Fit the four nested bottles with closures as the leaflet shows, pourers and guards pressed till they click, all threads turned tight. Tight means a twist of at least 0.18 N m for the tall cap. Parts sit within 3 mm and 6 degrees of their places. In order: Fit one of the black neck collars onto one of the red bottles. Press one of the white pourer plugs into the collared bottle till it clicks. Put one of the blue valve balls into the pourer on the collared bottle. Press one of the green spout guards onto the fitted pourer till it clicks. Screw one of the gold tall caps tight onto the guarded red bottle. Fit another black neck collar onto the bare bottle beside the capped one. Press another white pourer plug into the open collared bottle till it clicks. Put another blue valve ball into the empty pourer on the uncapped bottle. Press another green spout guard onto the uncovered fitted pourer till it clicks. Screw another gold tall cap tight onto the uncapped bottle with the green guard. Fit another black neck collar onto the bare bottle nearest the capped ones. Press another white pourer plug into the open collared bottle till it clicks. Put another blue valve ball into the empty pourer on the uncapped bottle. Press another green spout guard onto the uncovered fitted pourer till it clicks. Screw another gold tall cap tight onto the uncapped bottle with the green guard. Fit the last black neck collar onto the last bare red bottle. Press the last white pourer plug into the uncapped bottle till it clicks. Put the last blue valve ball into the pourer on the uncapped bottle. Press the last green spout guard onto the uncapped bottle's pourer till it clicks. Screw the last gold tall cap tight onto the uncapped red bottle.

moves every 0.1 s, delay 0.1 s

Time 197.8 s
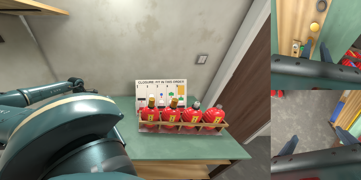C533 R613563217500600501445500583110e589502146 L413616361500600500512500401025e395545290 E556532

Re500500500 L449525502500496500500e500509499
L453524502500496500500e501500507
L459521502500496501500
L467516502501496501500
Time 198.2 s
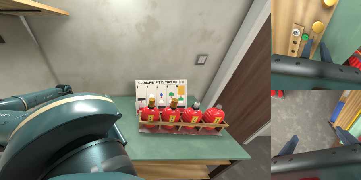C533 R613563217500600501445500583110e589502146 L393627362501600500519500402025e396548292 E556532

L476513501
L488506500500499500500
hold
L500500500
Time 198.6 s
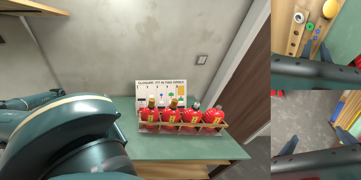C533 R613564217500600501445500583110e589502146 L384631362501600500522500402025e396550293 E556532

L500500500
L500502500
L501509501
L501517502
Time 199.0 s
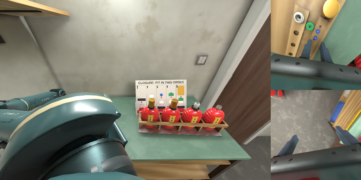C533 R613564217500600501445500583110e589502146 L384633362500600500522500402025e396551293 E556532

L500521501
L500519500
L500514500
L500509500
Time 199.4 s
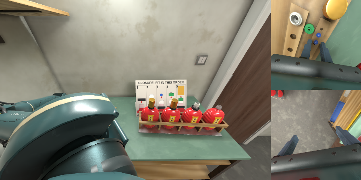C533 R613564217500600501445500583110e589502146 L384641363500600500522500402025e397554296 E556532

L500505500
L500503500
hold
hold
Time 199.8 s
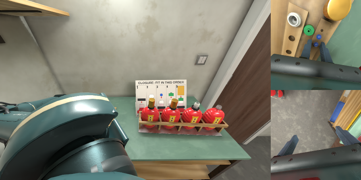C533 R613564217500600501445500583110e589502146 L384642363500600500522500402025e397555296 E556532

L500500500500500500484
hold
hold
hold
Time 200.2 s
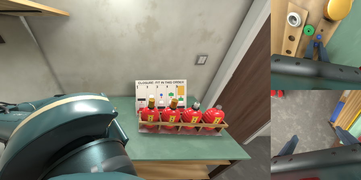C533 R613564217500600501445500583110e589502146 L384642363500600500522500402013e397555296 E556532

hold
hold
L500488500
L502474500e497488492
L513465499500501500500e496483488
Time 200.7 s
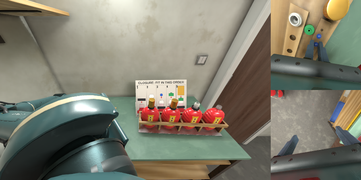C533 R613564217500600501445500583110e589502146 L384637363500600500522500402012e397553294 E556532

L526464499500502500500
L536465498500504500500
L542465498500505500500
L545467498500505500500e499485495
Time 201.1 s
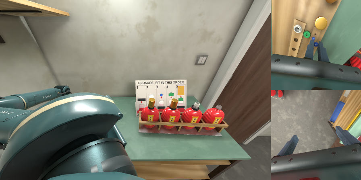C533 R613564217500600500445500583110e589502146 L398622362500600501517501401012e395543290 E556532

L547470499500505499500
L548473499500506499500
L549474498499506500500
L549474498499506500500e502491510
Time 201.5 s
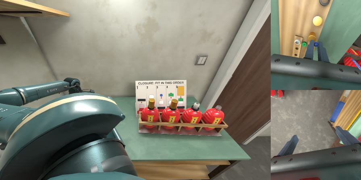C533 R613565217500600500445500583110e589502146 L418611361500600501509501400012e395539292 E556532

L549476498500505499500e503495513
L550477498500505499500e504496517
L551477499500506500500e505498523
L552479499499506500500
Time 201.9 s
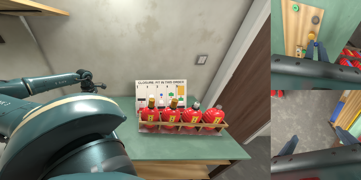C533 R613564217500600501445500583110e589502146 L439599361500600501500501400012e397536299 E556532

L552480499500506500500
L551482498500505499500
L552482497500505499500
L553483498500506500500e521505542
